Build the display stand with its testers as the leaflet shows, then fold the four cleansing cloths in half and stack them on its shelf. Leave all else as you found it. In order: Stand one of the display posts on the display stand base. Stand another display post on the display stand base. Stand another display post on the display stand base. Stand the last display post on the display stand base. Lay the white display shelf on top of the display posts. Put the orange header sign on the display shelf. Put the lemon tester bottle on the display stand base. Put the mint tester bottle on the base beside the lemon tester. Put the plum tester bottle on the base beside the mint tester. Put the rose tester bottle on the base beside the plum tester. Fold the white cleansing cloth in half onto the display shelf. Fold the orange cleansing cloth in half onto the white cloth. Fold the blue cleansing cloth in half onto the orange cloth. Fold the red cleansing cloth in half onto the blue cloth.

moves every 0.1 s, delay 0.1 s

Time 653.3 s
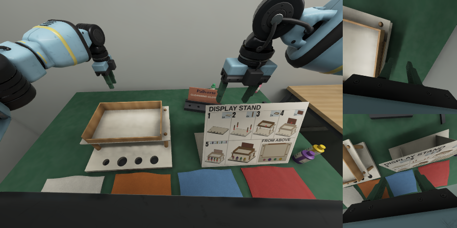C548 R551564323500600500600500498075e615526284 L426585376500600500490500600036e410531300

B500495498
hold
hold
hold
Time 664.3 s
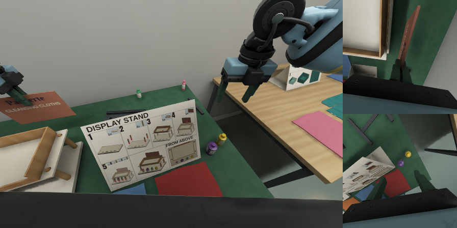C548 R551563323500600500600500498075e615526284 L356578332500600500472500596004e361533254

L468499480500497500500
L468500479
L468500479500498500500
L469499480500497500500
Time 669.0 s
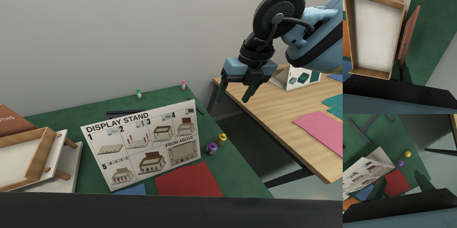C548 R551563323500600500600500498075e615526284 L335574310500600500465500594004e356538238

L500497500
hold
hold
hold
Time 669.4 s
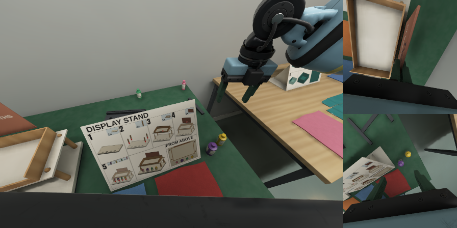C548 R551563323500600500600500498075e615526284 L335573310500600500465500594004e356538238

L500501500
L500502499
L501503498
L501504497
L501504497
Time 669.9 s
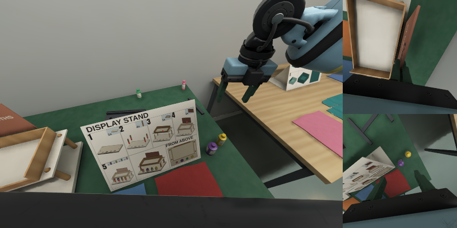C548 R551563323500600500600500498075e615526284 L335574310500600500465500594004e356539237

L501504497
L501503497
L501503496
L501502496
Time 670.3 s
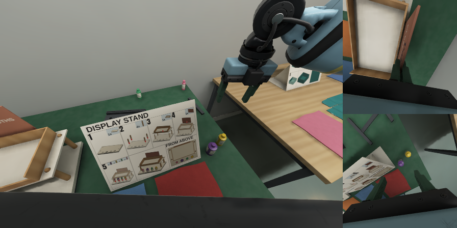C548 R551563323500600500600500498075e615526284 L335576308500600500465500594004e355540236

L501501496
L501501496
L501501497
hold
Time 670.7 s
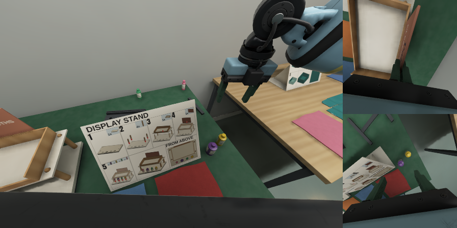C548 R551563323500600500600500498075e615526284 L336576307500600500465500594004e355540234

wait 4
L500501499
L500503499
L500505499
L501506500
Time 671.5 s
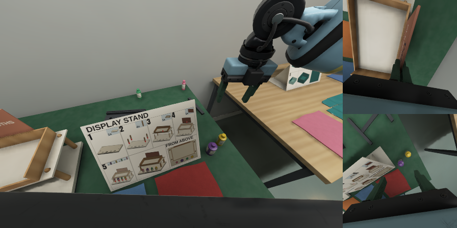C548 R551563323500600500600500498075e615526284 L336577306500600500465500594004e355541233

L501506500
L500506500
L500505499
L500505499
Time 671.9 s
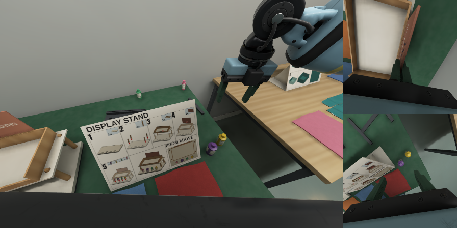C548 R551563323500600500600500498075e615526284 L336580306500600500465500594004e355541233

L500506499
L500506500
L500506500
L500505500
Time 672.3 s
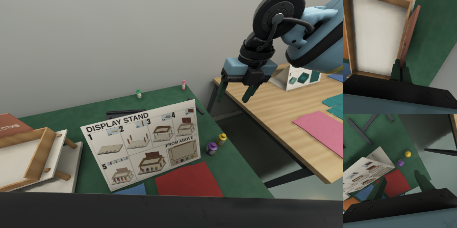C548 R551563323500600500600500498075e615526284 L336582306500600500465500594004e355542233

L500505499
L500505499
L500506499
L500500500
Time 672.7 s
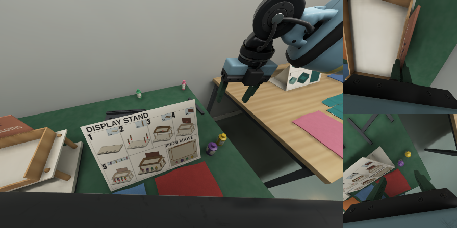C548 R551563323500600500600500498075e615526284 L336584306500600500465500594004e355542232

hold
hold
hold
hold
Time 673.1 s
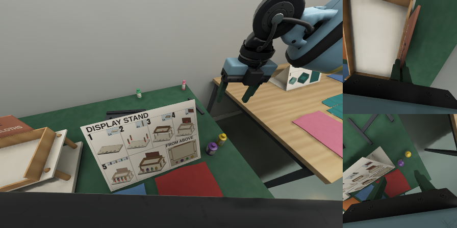C548 R551563323500600500600500498075e615526284 L336584306500600500465500594004e355542232

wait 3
L501501500
L501502500
L500503500
hold
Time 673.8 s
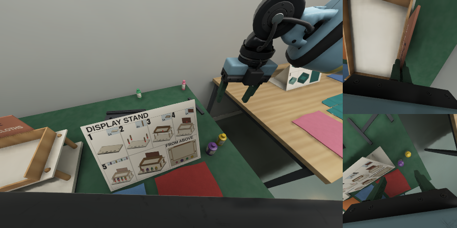C548 R551563323500600500600500498075e615526284 L336584307500600500465500594004e355542232

L500504499
L500505499
L500500500
hold
hold
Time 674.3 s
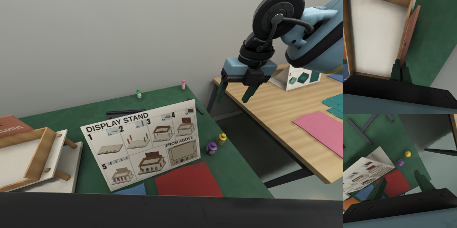C548 R551564323500600500600500498075e615526284 L336584307500600500465500594004e355542232

hold
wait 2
L500500499500500500523
hold
hold
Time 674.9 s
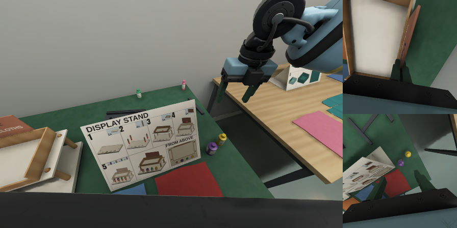C548 R551563323500600500600500498075e615526284 L336584306500600500465500594016e355542232

hold
hold
hold
hold
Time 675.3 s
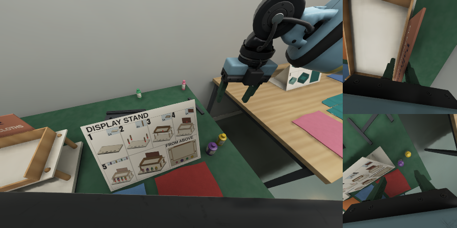C548 R551563323500600500600500498075e615526284 L336584306500600500465500594027e355542232

R504507499501498500497 L500495500
R508514498503496500500 L500488500500500500503
R513523497505495501497 L500481500
R516528495507493501493 L500475500
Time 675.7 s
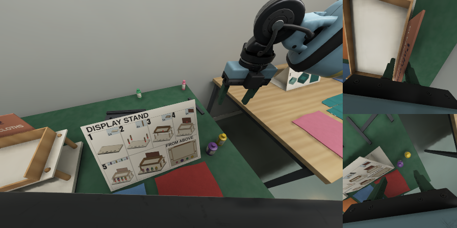C548 R553567322500600503600500502069e619529281 L336581306500600500465500594030e355541233

R518532495507493501500 L501474500
R517530496507493501500 L501475501500501501503
R513526497507493501500 L502482503501506504500
R508521498506493501500 L505488505502511507500
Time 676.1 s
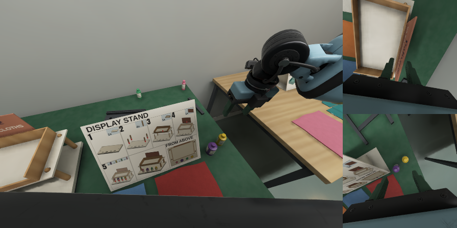C548 R560580320498599513599501513065e628537273 L336570307499600500467499594033e355539235

R504519499506494502500 L507493506503514509500
R504518500506495502497 L507494507503515510505
R504518500506495502500 L507495507503515511500
R504518501506495502500e509506487 L508494508503515511500
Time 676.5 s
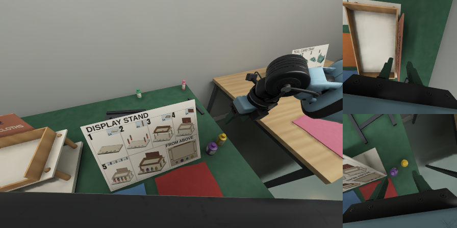C548 R562589320494597522598501521062e632542268 L339567310486599506488492599038e355540234

R504517500506495502500 L508494508503515510500
R504517500505494502500 L508494508503515510504
R504518500505494502500 L508495507503515510500
R504518500506495502500 L508494508503515510503
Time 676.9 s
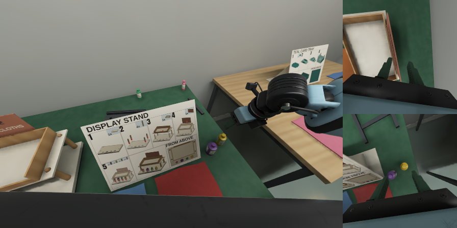C548 R564597320489595529595502530062e636545262 L342565313473595515512488599042e355540232

R504517500506495502500 L508494508503515510500
R504517500506494503497 L509494508503515510500
R504518500506494503500 L509494508503515511500
R504517499506495502500 L509493509503515511504
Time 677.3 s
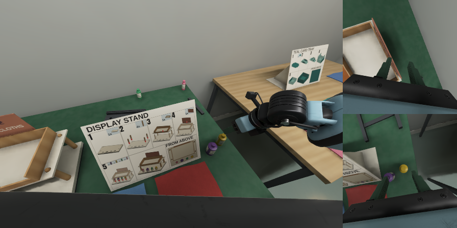C548 R566604320483592536593503538059e639548256 L346562317463589526536487592045e355541230

R504517499506495502500 L509493509503515510500
R504517500506495502500 L509493508503515510503
R504517500506494502500 L509494508503515510500
R504517499505494502500 L509493508503515510500
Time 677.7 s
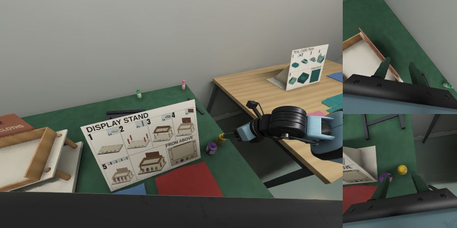C548 R567611320477588542589502545059e641551250 L350559320457582539557491581052e354542228

R504518499505495502500 L510493509503515510500
R503517500506495502500 L510494508503514510504
R503514500505496502500 L508495507503512508500
R502509499503497501500 L506496505502509506500
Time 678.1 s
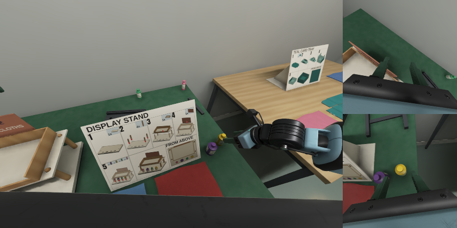C548 R569619320471583547585500552059e643553246 L354556324456573552574498567056e354543226

R501504500
hold
R500500500
hold
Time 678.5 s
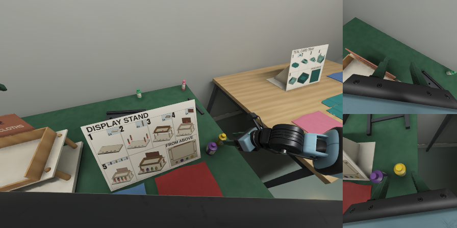C548 R569621320469582548584500554059e643553246 L355555325456571555578500562056e354543226

hold
hold
hold
L499500500
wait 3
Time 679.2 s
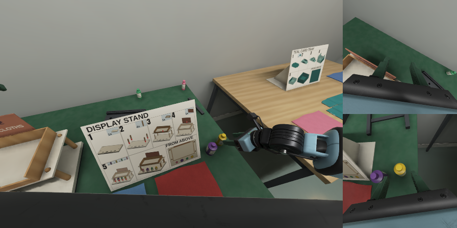C548 R569620320469582548584500554059e643553246 L355555325456571555578500562056e354543226

R499504503501500501497
R497509506
R495513508
R494516510
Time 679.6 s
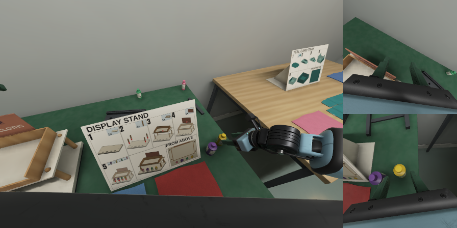C548 R568624322469582549584500554056e642555248 L355555325456571555578500562056e354543226

R493518511
R493518511e492507517
R493518511
R494517511
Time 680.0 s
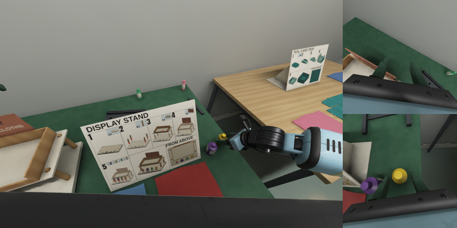C548 R565631326469582548584500554056e638558254 L355555324456571555578500562056e354543225

R495514508
R496510506
R498505503 L500500500
hold
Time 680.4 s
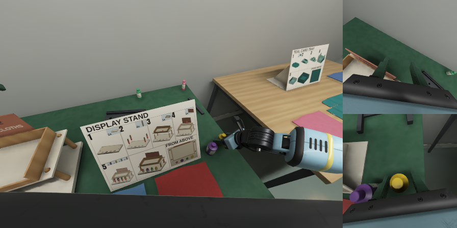C548 R563636329469582548584500554056e636561258 L355555324456571555578500562056e354543225

hold
R500500500500500500465
hold
hold
hold
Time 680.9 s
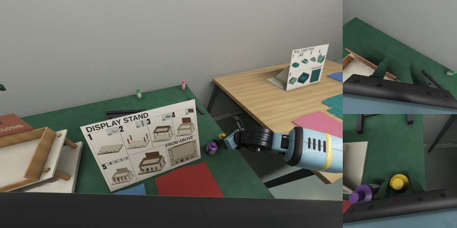C548 R563636329469582549584500554037e636561258 L355555324456571555578500562056e354543225

hold
hold
R500492500
R500484500
R501474499
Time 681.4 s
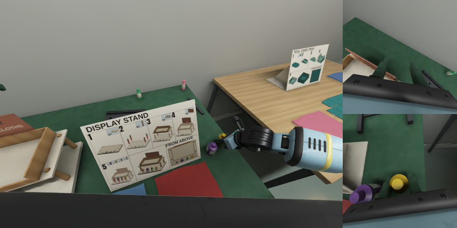C548 R563634329469582549584500554037e637560257 L355555324456571555578500562056e354543225

R502468497
R504465494500502500500
R506466490500506500500
R508469487500508500500
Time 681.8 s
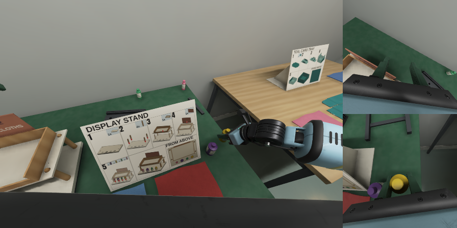C548 R565620327470582549586500552037e640554253 L355555325456571555578500562056e354543225

R509470486500508500500
R510469485500508500500
R510470485500508500500
R508476488499506500500
